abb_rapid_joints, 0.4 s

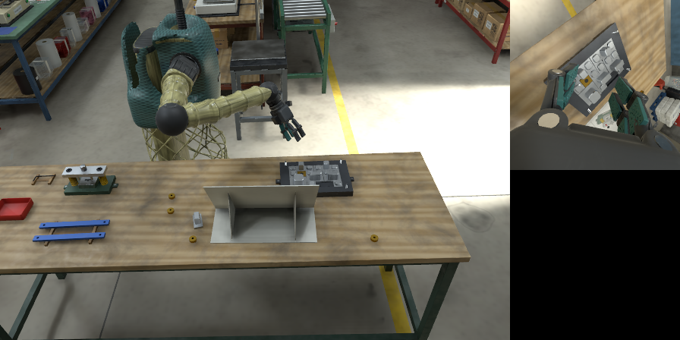R joints 144 76 33 136 62 71 17, 604 -402 195, 50 -17 -85, 58 -67 47, 65. Torso joints 697. Base. Camera 649 -1927 1276, -12 76 -64, 99 11 -5
MoveAbsJ [143.5,76.2,32.6,136.3,62.3,71.1,17.4], vmax, fine, tool0;
g_MoveTo 64.7;
Set_torso [697.3];
Set_base [0.0,0.0,0.0];

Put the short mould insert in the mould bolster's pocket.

MoveAbsJ [143.7,76.4,32.6,136.4,62.3,71.2,17.3], vmax, fine, tool0;
Set_base [0.9,0.0,-11.8];
